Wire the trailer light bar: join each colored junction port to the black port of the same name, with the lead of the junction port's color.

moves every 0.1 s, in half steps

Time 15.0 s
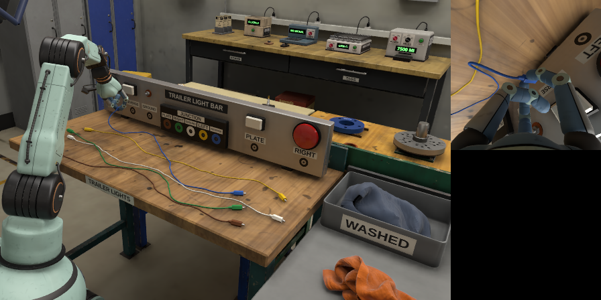C525 R395629637519589540540455580018t500528600i512503642m488503642e387557527

R532500532502528499500
R523500527500518500500
R511500515
R502500505
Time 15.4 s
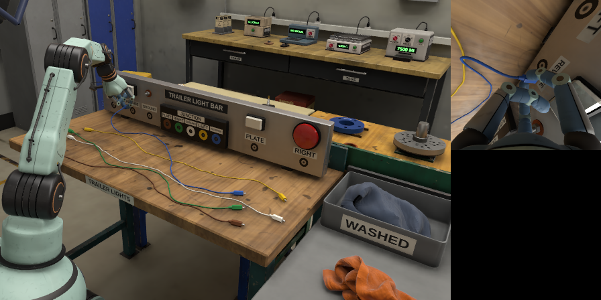C525 R400629643525589537551455573018t500528600i512503642m488503642e387562533

hold
hold
hold
hold
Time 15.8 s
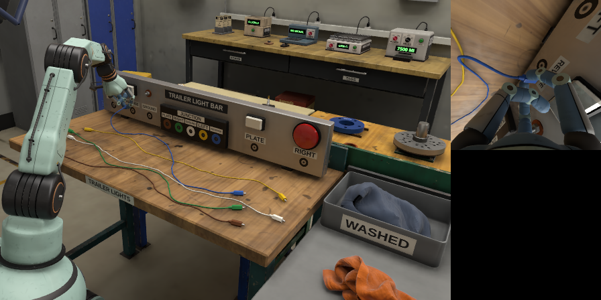C525 R400629643525589537551455573018t500528600i512503642m488503642e387562533

hold
hold
hold
R499512507500502500500
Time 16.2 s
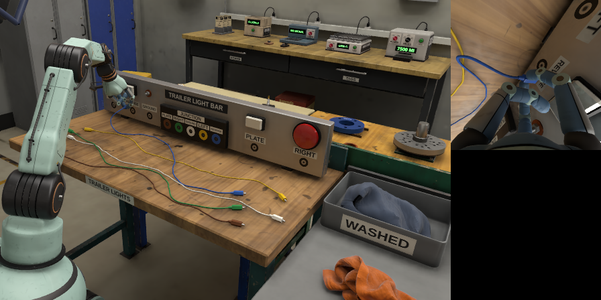C525 R400629643525589537551455573018t500528600i512503642m488503642e387562533

R496524515500504500500
R494532522500504500500
R493534523502504499500
R495528518
